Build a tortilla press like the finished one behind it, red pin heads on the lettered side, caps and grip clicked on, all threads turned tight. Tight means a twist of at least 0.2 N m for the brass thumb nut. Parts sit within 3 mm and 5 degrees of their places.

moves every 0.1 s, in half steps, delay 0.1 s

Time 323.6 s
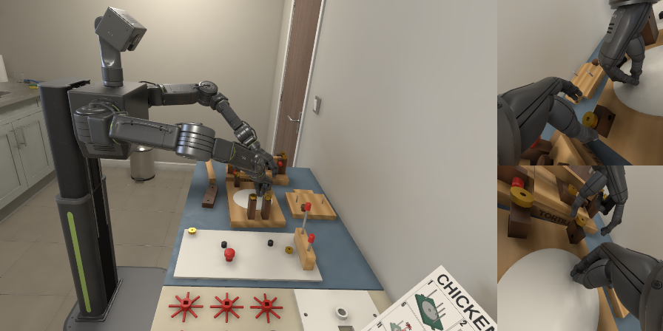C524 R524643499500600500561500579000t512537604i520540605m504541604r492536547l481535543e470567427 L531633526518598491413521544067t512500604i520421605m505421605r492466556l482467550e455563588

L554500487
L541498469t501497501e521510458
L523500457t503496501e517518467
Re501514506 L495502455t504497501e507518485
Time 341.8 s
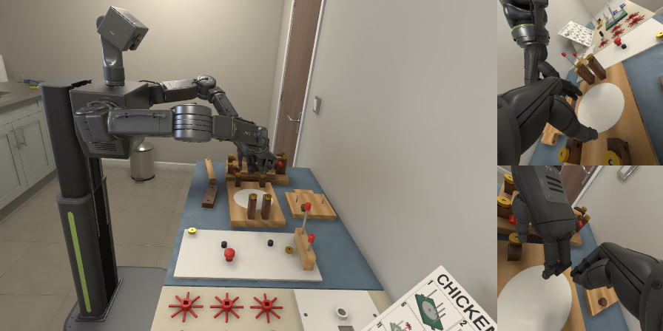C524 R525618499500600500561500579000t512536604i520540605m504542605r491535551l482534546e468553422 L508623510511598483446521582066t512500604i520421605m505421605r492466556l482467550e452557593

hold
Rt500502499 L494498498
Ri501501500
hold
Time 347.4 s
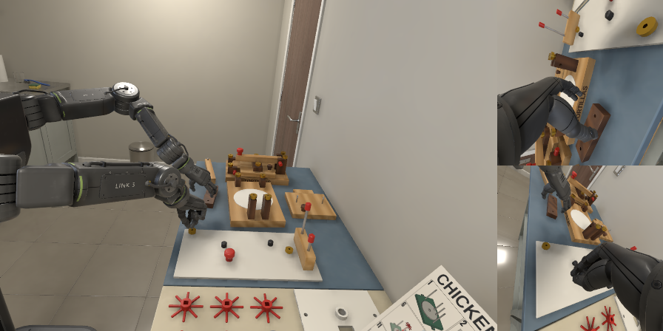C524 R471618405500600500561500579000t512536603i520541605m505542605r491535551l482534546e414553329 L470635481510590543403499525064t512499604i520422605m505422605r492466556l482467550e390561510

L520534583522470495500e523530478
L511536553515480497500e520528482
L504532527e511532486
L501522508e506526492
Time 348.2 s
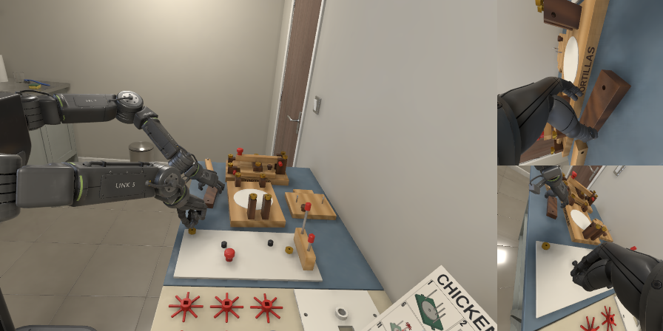C524 R471618405500600500561500579000t512536603i520541605m505542605r491535551l482534546e414553329 L474643498502582557400500504064t512499604i520422605m505422605r492466556l482467550e393568507

hold
hold
hold
L498496499
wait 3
L498512499t500497500i500503500m500502500
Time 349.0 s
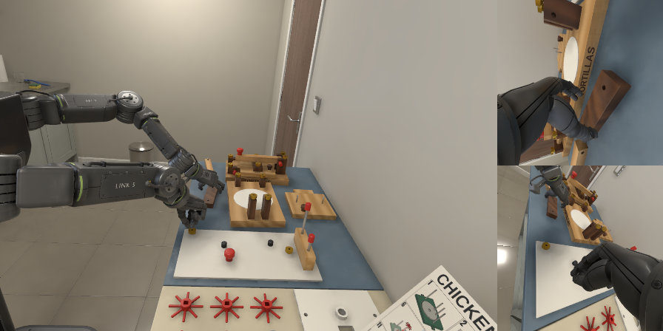C524 R471618405500600500561500579000t512536603i520541605m505542605r491535551l482534546e414553329 L474643498502582557400500504064t512499604i520422605m505422605r492466556l482467550e393568507

Rm499500500 L498526499t500494500i500507500m500505500
L497532497t500494500m500505500
L497526497t500494500i500506500m500505500
Rm500499500 L497516497t500495500i500506500m500505500
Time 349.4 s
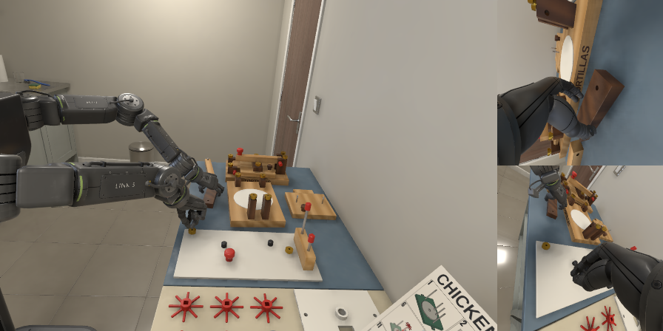C524 R471618405500600500561500579000t512536603i520541605m504543605r491535551l482534546e414553329 L474647498502582558400500504053t513494604i520428605m505427605r492466556l482467550e393570506

Lt500495500i500506500m500505500
Lt500495500i500505500m500505500
Lt500496500i500504500m500505500
L497498500t500501500i500499500m500505500
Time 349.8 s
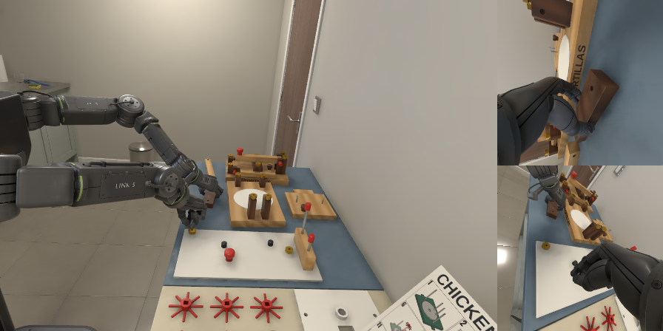C524 R471618405500600500561500579000t512536603i520541605m504542605r491535551l482534546e414553329 L474648498502582558400500504042t513489604i520434605m505433605r492466556l482467550e394571505

Lm500505500
Lt500494499i500502500m500502499
Lt501483498i500508500m500505499r500500498l500500498
Lt502474495i499512498m500509497
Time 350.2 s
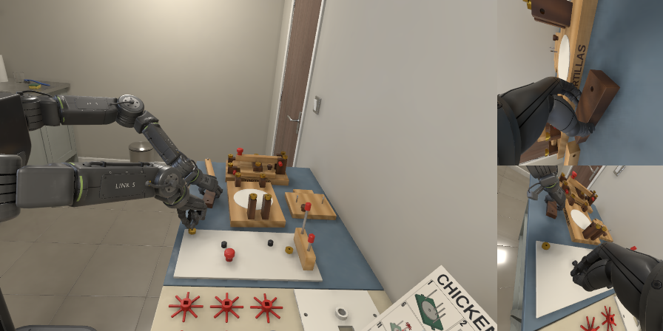C524 R471618405500600500561500579000t512536603i520541605m504542605r491535551l482534546e414553329 L474648498502582558400500504041t513489604i520435605m505435605r492466556l482467550e394571506

Rm501498499 Li499512498m500511497r500500497l501500498
Lt502475494i499513497m500513496l501500498
Lr500500498
Li499513498r500500498l500500498
Lr500500498l500500498
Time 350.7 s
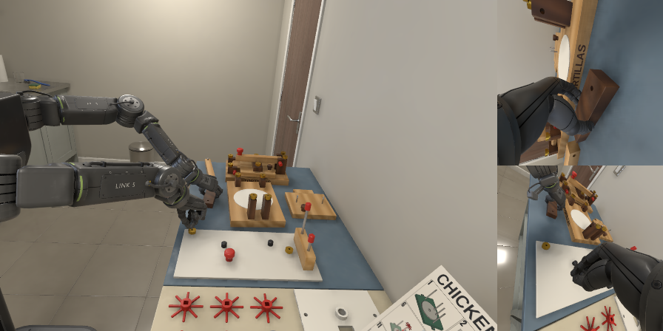C524 R471618405500600500561500579000t512536603i520541605m506542605r491535551l482534546e414553329 L474648498502582558400500504038t513487604i520436605m506435605r492466552l483467547e394571506

R497488497m499499499 L498486499
R497470497 L498462499r500500498l500500498
R497458497 L498428499e493462512
R496456499t501502499 L497398497e485444516
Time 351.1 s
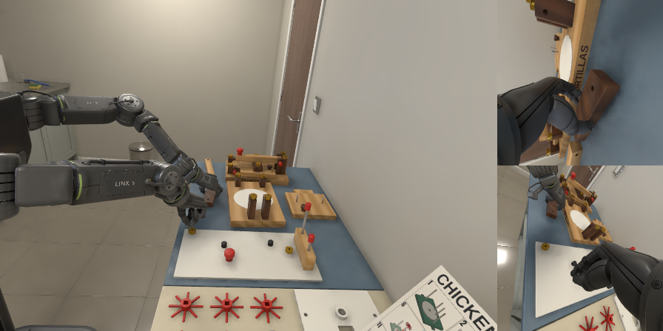C524 R471616405500600500561500579000t512536603i520541605m505542605r491535551l482534546e414552328 L474646498502582558400500504038t513487604i520436605m506435605r492467550l482467545e393570506

R496464499 L497378497m499512497r500499499l500499499e480436518
L497368497e479436516
L498370499e479440514
L498382499r500499499l500499499
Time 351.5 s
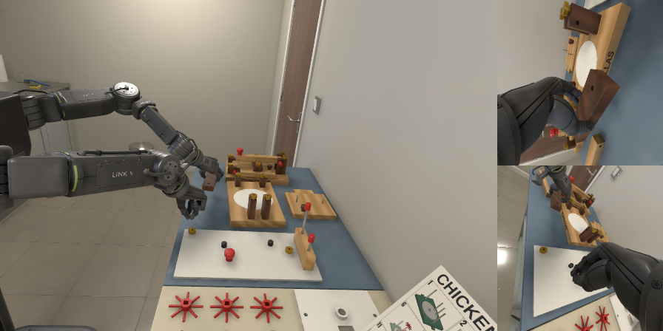C524 R470611405500600500561500579000t512536603i520541605m505542604r491535551l482534546e413550328 L474626498503582557400500504038t513487604i520435605m505435605r492466548l482466544e390561509

L498404499
L497430497
L497456497
Lr499499499
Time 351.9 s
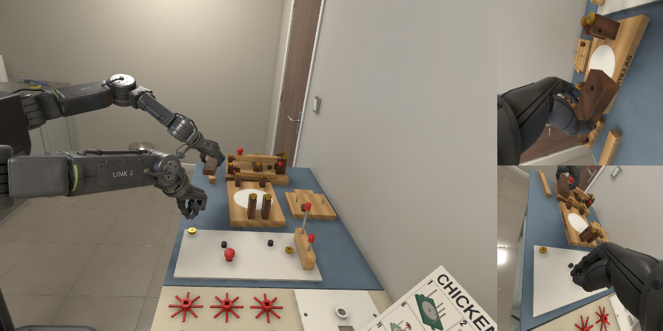C524 R470611405500600500561500579000t512536603i520541605m505542604r491535551l482534546e413550328 L474611498503582557400500504038t513487604i520435605m505435605r492465548l482465543e387554511

L498490499
hold
hold
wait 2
B500504495
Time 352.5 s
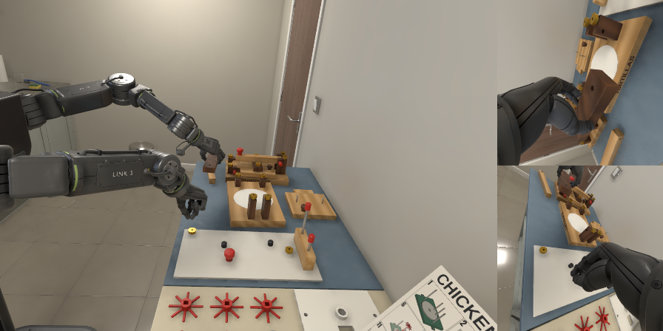C524 R470611405500600500561500579000t512536603i520541605m505542604r491535551l482534546e413550328 L474610498502582557400500504038t513487604i520435605m505435605r491464547l482465543e387553511

B499511487
L497498500 B499519477
B498526468
B498534458
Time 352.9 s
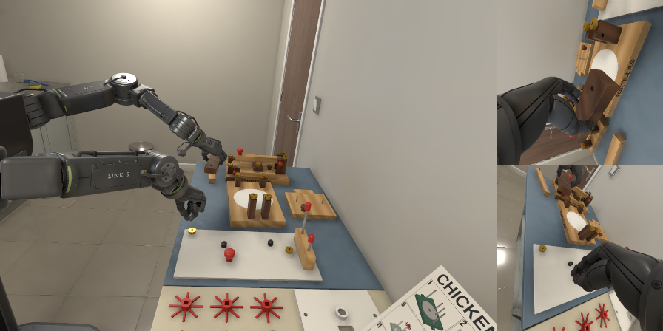C524 R470611403500600500563500577000t512536603i520541605m505542604r491535551l482534546e410550329 L477610496504582558400500508038t513487604i520435605m505435605r491464547l482465543e390553513

B498541449
B499547442
B499552436
B499557429
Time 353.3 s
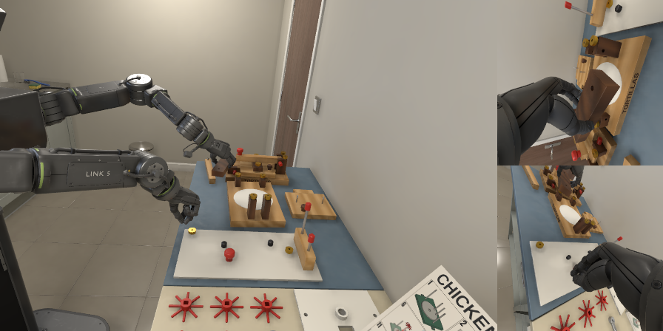C524 R467611399500600500574500568000t512536603i520541605m505542604r491535551l482534546e398550333 L487609490512582556402500521038t513487604i520435605m505435605r491464547l482465543e403553518

B499561424
B499564420
B499567418
B500568415
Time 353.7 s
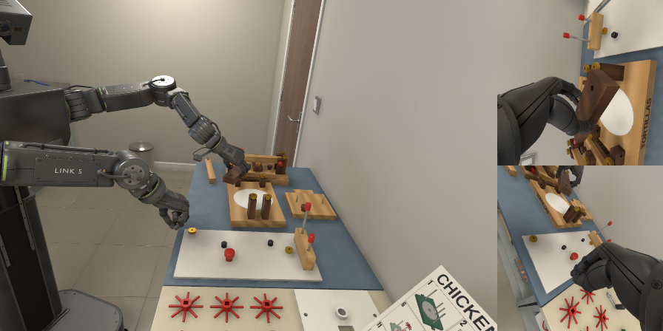C524 R462611393500600500586500550000t512536603i520541605m505542604r491535551l482534546e380550343 L501610477524582552409500542038t513487604i520435605m505435605r491464547l482465543e426553523

B500569415
R500500500 B500568416
B499567418
B499564420
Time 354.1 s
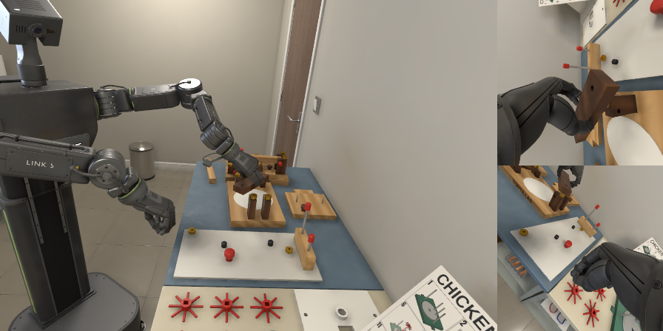C524 R456611387500600500596500528000t512536603i520541605m505542604r491535551l482534546e364550359 L514610460536582545422500563038t513486604i520435605m505435605r491464547l482465543e451553522

B499561424
B499556430
B499552436
B499546443
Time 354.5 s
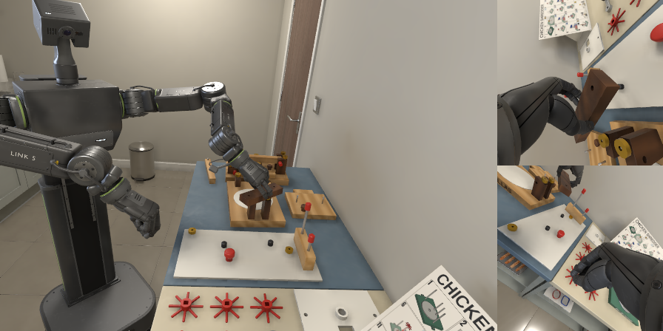C524 R448611384500600500600500506000t512536603i520541605m505542604r491535551l482534546e352550376 L521610442545582536438500578038t513486604i520435605m505435605r491464547l482465543e474553516

B498540450
B498533459
B498526468
B499518478
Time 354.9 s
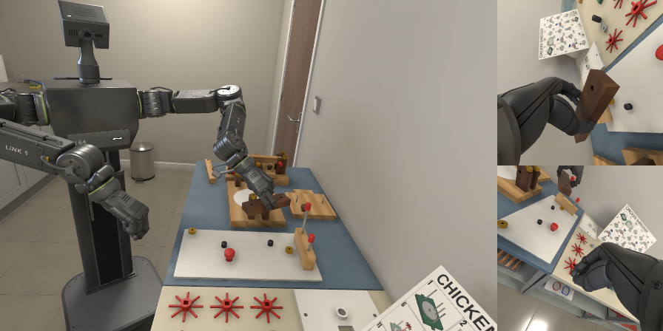C524 R443611382500600500600500491000t512536603i520541605m505542604r491535551l482534546e347550389 L524610428550582529450500587038t513486604i520435605m505435605r491464547l482465543e487553509

B500510487
hold
hold
hold
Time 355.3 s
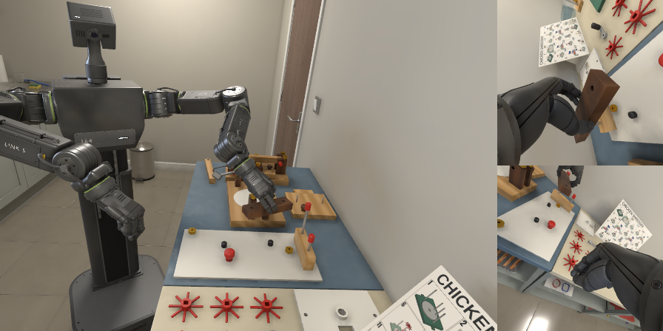C524 R441611382500600500599500487000t512536603i520541605m505542604r491535551l482534546e345550393 L524610424551582527454500589038t513486604i520435605m505435605r491464547l482465543e492553507

hold
hold
Rt501503500
hold
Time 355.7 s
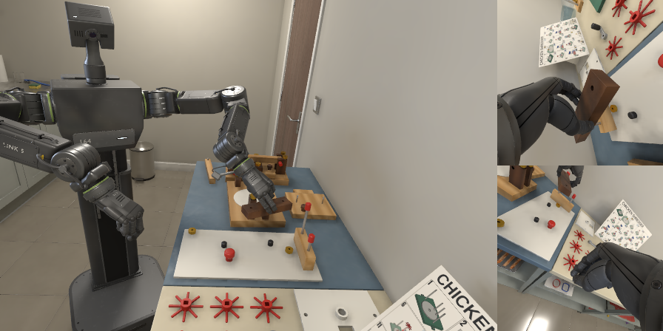C524 R441611381500600500599500487000t512536603i520541605m505542604r491535551l482534546e346550393 L524610424551582527454500589038t513486604i520435605m505435605r491464547l482465543e492553507

hold
hold
hold
R497502503t501502499 L496500502
R497514503e503520500 L499512502e499516494
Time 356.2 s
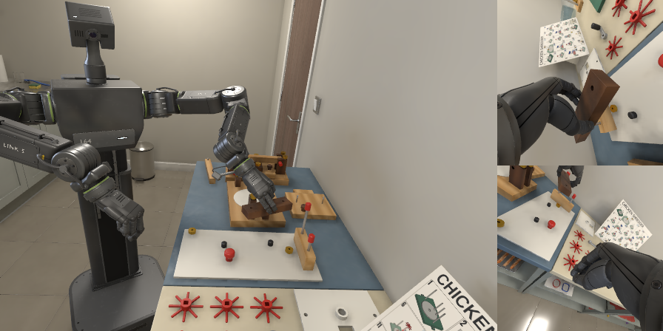C524 R441611381500600500599500487000t512536603i520542605m505543605r491535551l482534546e346550393 L524610424551582527454500589038t513486604i520435605m505435605r491464547l482465543e492553507

R497532500e503536500 L497532500e499534494
R497550500e503552500 L497550500e499550494
R497560500e504560498 L497560500e499558494
R499556502e503558500 L497556500e499554494
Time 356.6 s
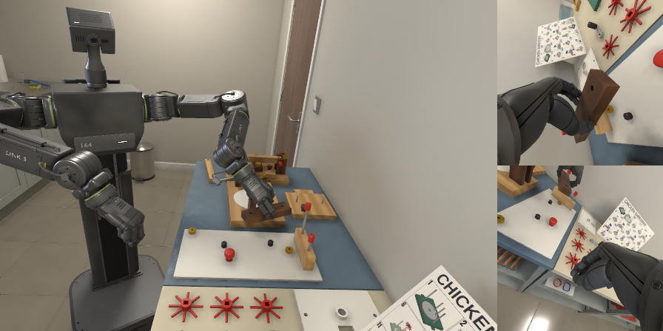C524 R441617381500600500599500487000t512536603i520542605m505543605r491535551l482534546e346554393 L524615424551582527454500589038t513486604i520435605m505435605r491464547l482465543e492557507

R497552503e503556500 L497550503e499552494
R496548502e503554500 L497546503e498552496
R496542502e502552501 L496540502e498550499
Re502538501 Le498538496
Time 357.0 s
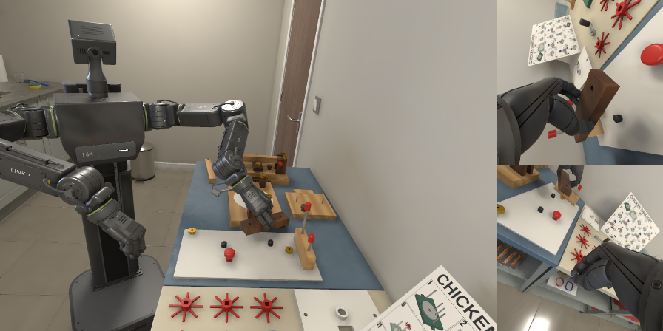C524 R441626382500600500599500487000t512536603i520542605m505543605r491535551l482534546e346563393 L524625424551582527454500589038t513486604i520435605m505435605r491464547l482465543e492565507

L497510500
hold
hold
hold
hold
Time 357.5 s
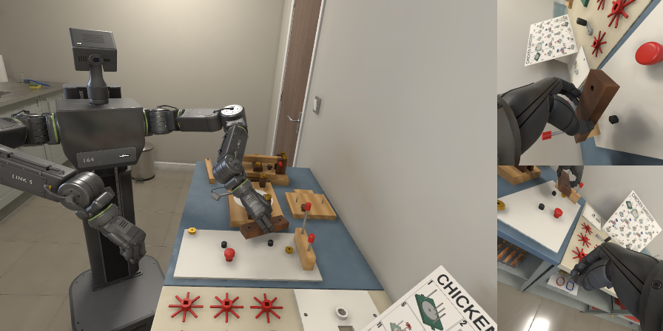C524 R441628382500600500599500487000t512536603i520542605m505543605r491535551l482534546e346567393 L524627424551582527454500589038t513486604i520435605m505435605r491464547l482465543e492570507

L507484516500502500500
L521466535500506500500
L539442563500510500500
L554430583500514500500
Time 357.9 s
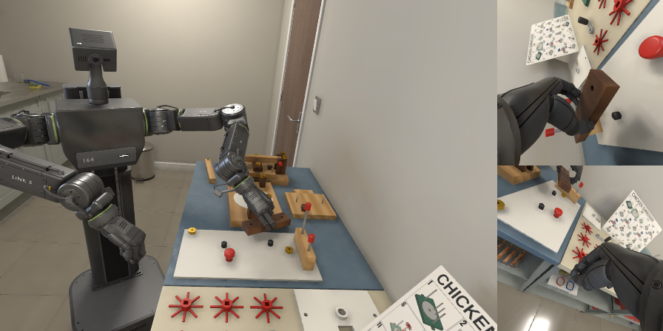C524 R441628381500600500599500487000t512536603i520542605m505543605r491535551l482534546e346567393 L526624427551582526456500590038t513486604i520435605m505435605r491464547l482465543e492570509

L567430601500516500500e504496612
L575442613500518500500e499506615
L580464620500518500500e493518616
L582482624500518500500
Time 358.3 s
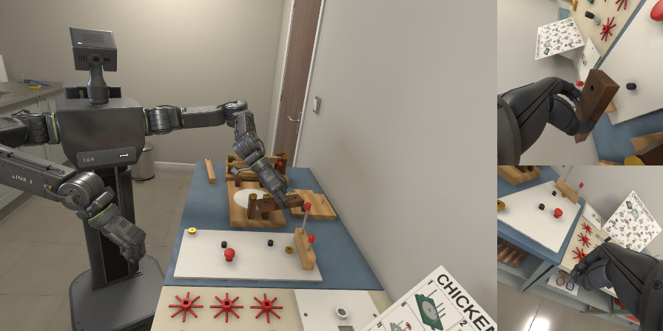C524 R441628382500600500599500487000t512536603i520542605m505543605r491535551l482534546e346567393 L537614443553582521464500593038t513486604i520435605m505435605r491464547l482465543e493569527

L584492625500520500500
L585494626501520498500
L584498628501520498500
L584502628501520498500
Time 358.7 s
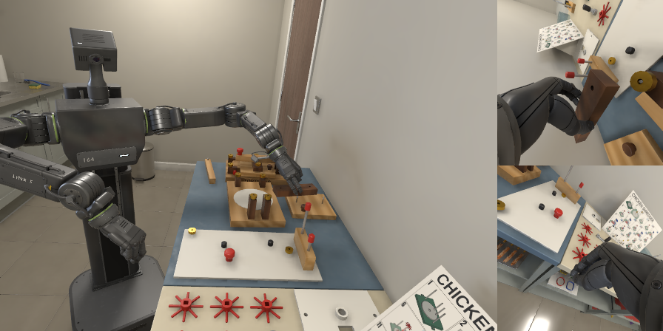C524 R441628382500600500599500487000t512536603i520542605m505543605r491535551l482534546e346567393 L552613463555582514475500597038t513486604i520435605m505435605r491464547l482465543e491575545

L582514624500520497500
R497500500 L580530620500518497500
L575550613500518497500
L569564603501516498500
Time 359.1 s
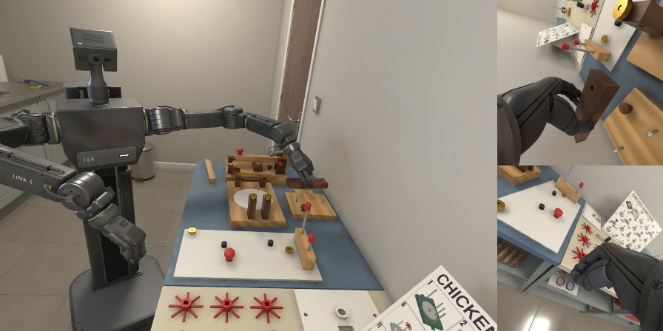C524 R441628382500600500599500487000t512536603i520542605m505543605r491535551l482534546e346567393 L566616483557582508486500599038t513486604i520435605m505435605r491464547l482465543e488580555

L552572581501512498500
L537572559501508498500
L519560534
L507544516
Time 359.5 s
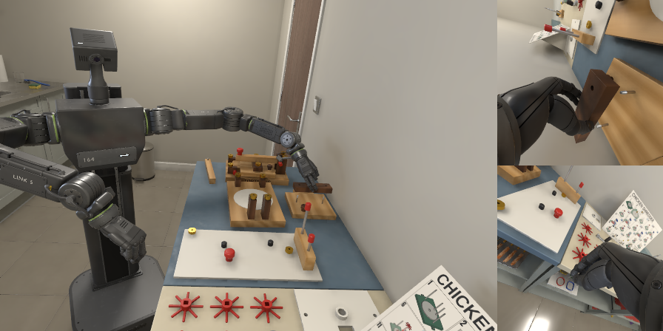C524 R441628382500600500599500487000t512536603i520542605m505543605r491535551l482534546e346567393 L576628496557582504493500600038t513487604i520435605m505435605r491464547l482465543e488583556

hold
L496508502
Lt503475494i498514497
hold
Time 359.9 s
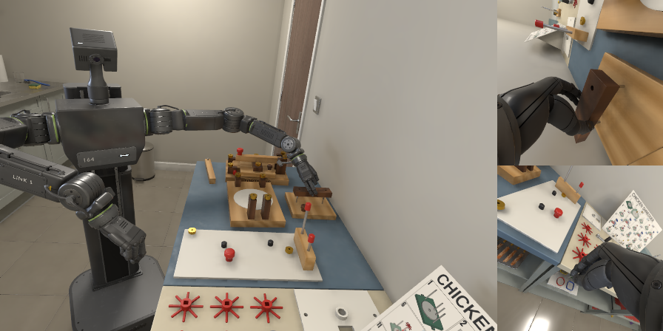C524 R441628381500600500599500487000t512536603i520542605m505543605r491535551l482534546e346567393 L577633497557582504493500600038t513487604i520435605m505435605r491464547l482465543e488583555

hold
hold
hold
L497496500500502500500
hold
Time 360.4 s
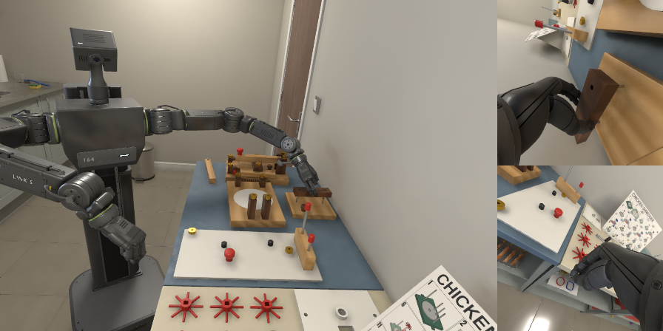C524 R441628381500600500599500487000t512536603i520542605m505543605r491535551l482534546e346567393 L577633497557582504493500600038t514487605i519436605m505436605r491464547l482465543e488583555

L496500499502504501500t500475494m500511498
L493502496503506503500
L491504498503506503500
L493504499
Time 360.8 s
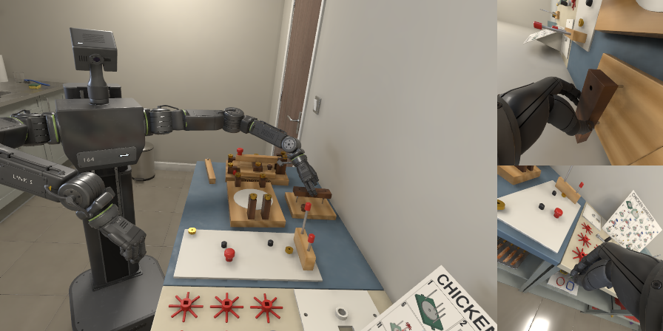C524 R441628382500600500599500487000t512536603i520542605m505543605r491535551l482534546e346567393 L576633497557582503496499600038t513487604i519436605m505435606r491464547l482465543e488583554

L494504501502502501500
L497502500
L497502500
hold
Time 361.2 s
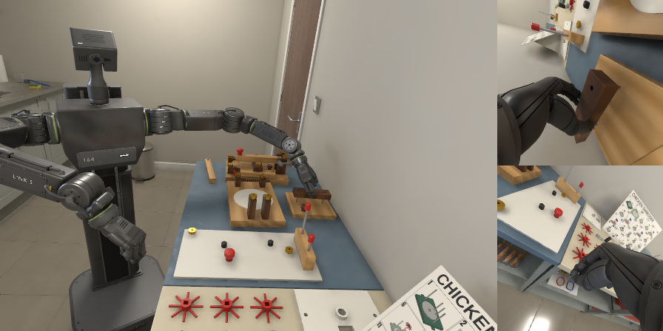C524 R441628382500600500599500487000t512536603i520542605m505543605r491535551l482534546e346567393 L576634497556583503497498600038t512487604i519436605m505435606r491464547l482465543e489583554

L497502500
L496504502
L496506502
L497506500
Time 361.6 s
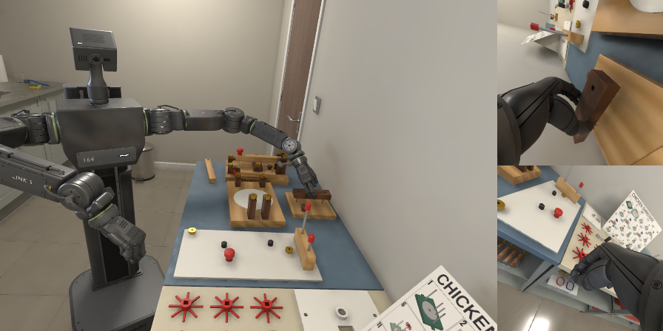C524 R441628381500600500599500487000t512536603i520542605m505543605r491535551l482534546e346567393 L576635497556583503497498600038t512487604i519436605m505435606r491464547l482465543e489583553

L497506500
hold
hold
hold
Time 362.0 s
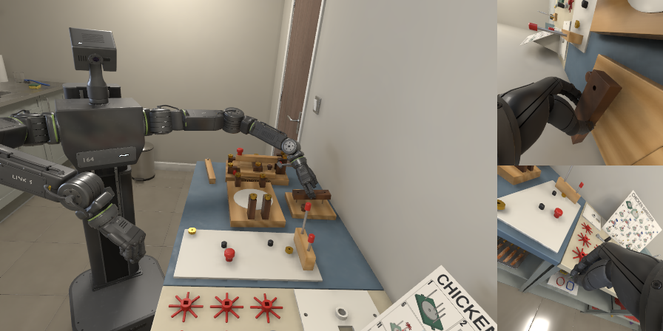C524 R441628382500600500599500487000t512536603i520542605m505543605r491535551l482534546e346567393 L576636497556583503497498600038t512487604i519436605m505435606r491464547l482465543e489583553

L499498502
hold
hold
hold
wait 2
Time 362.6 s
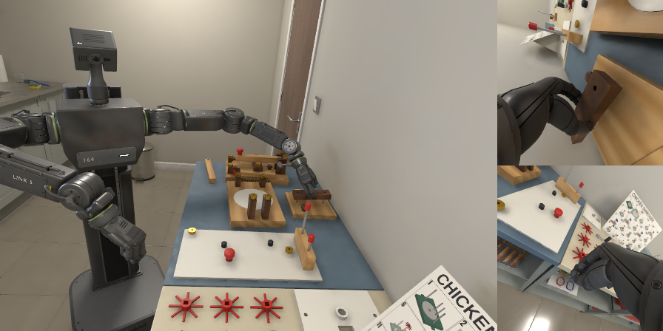C524 R441628382500600500599500487000t512536603i520542605m505543605r491535551l482534546e346567393 L576636497556583504497498600038t512487604i519436605m505435606r491464547l482465543e489583553

L497506500
L497516500
L497524500
L497530500
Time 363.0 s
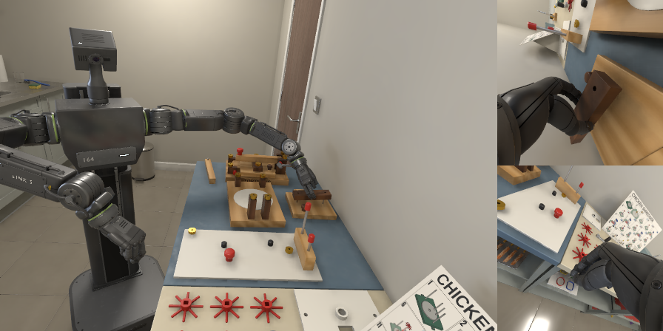C524 R441628382500600500599500487000t512536603i520542605m505543605r491535551l482534546e346567393 L576636497557582503497498600038t510486604i519436605m505435606r491464547l482465543e489583553

L499532502t505475494i500513497m500512496
L499530502
hold
Lt509475494
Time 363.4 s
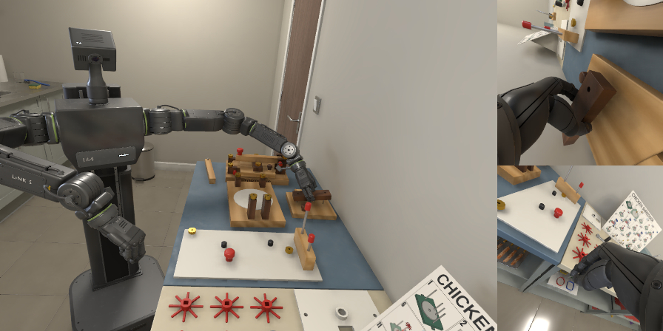C524 R441628381500600500599500487000t512536603i520542605m505543605r491535551l482534546e346568393 L576640497557582503497498600038t509487604i519437605m506436605r491464547l482465543e489584552

hold
hold
hold
hold
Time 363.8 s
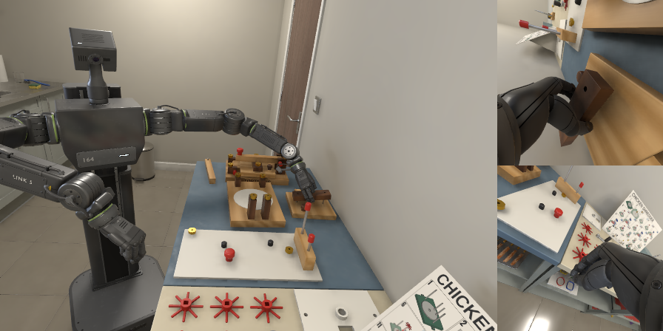C524 R441628382500600500599500487000t512536603i520542605m505543605r491535551l482534546e346568393 L576641497556583504497498600037t511487604i520439604m506436605r491464547l482465543e489584552

Lt504474494i499511498m499513497
Lt500484496i499511498m499510498
hold
Li499512497
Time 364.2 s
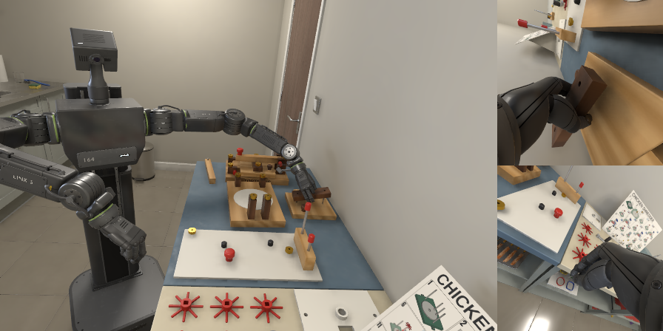C524 R441628382500600500599500487000t512536603i520542605m505543605r491535551l482534546e346567393 L576642497556583503497498600021t516477603i520443604m505443604r491464547l482465543e489584552

L497500500m500507498
hold
L497502500
L497504500t499483495i499510498
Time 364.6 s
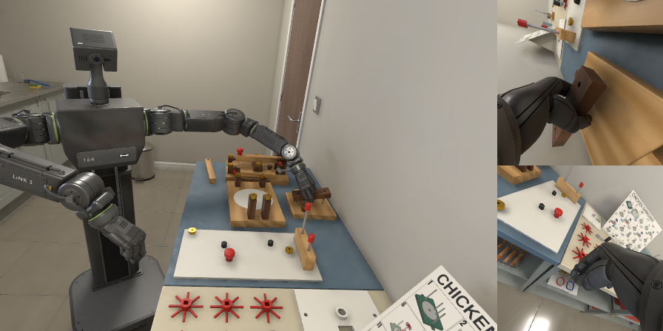C524 R441628381500600500599500487000t512536603i520542605m505543605r491535551l482534546e346567393 L576642497556583503497498600021t515477603i520443604m506444605r491464547l482465543e489585552

hold
hold
hold
L496496502497500500500
L496494502492500504500
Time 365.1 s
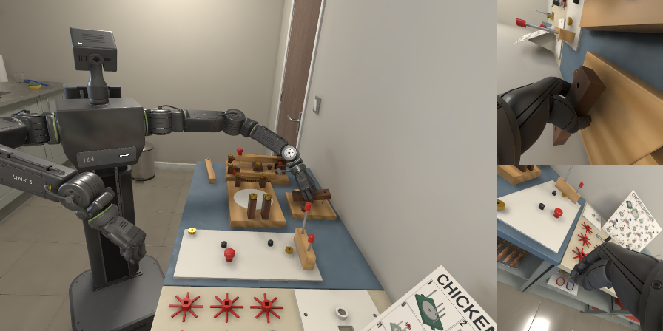C524 R441628381500600500599500487000t512536603i520542605m505543605r491535551l482534546e346567393 L576643497556583503497498600021t514477603i520443604m506444605r491464547l482465543e490585551

L496494502489498507500
L497492500486498507500
L497492500486498507500
L497490500486498507500
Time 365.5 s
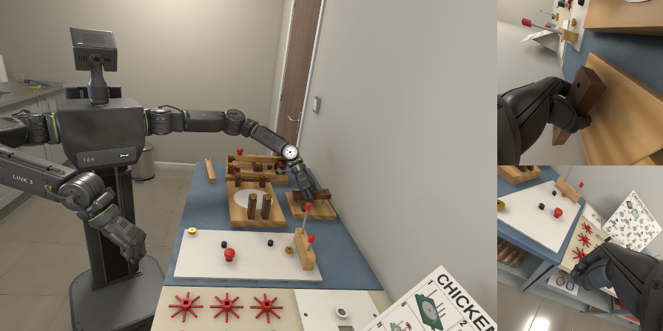C524 R441628382500600500599500487000t512536603i520542605m505543605r491535551l482534546e346567393 L576643497553585500496503600021t514477603i520443604m506444605r491464547l482465543e490585551

L497492500489498507500
L497494503491498505500
hold
L496496502
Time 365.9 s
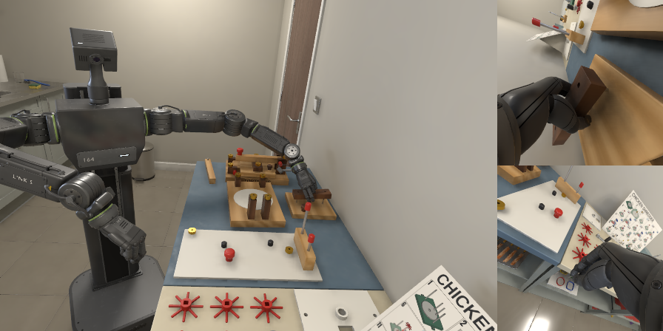C524 R441628381500600500599500487000t512536603i520542605m505543605r491535551l482534546e346567393 L576642496550586495495509599021t514477603i520443604m506444605r491464547l482465543e490585551

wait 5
L496496499
hold
hold
hold
hold
L496496502502498501500
L496498502500496503500
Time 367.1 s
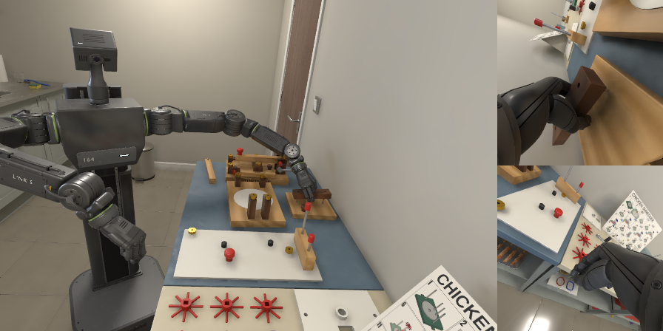C524 R441628381500600500599500487000t512536603i520542605m505543605r491535551l482534546e346567393 L576642496549587494495510599021t514477603i520443604m506444605r491464547l482465543e490586551

hold
L496498499499498504500
hold
L497498500499500504500
